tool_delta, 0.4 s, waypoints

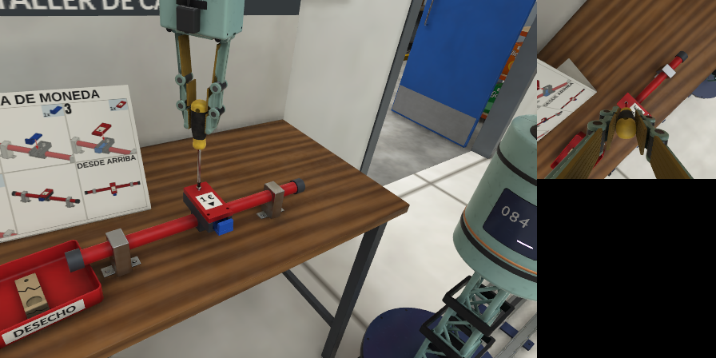R -96 313 664, 0 100 0, 95 0 -31, 32. Base. Camera 1420, 7 55 83, 99 -12 0

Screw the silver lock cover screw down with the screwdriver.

R500500503500500579468 B500500500
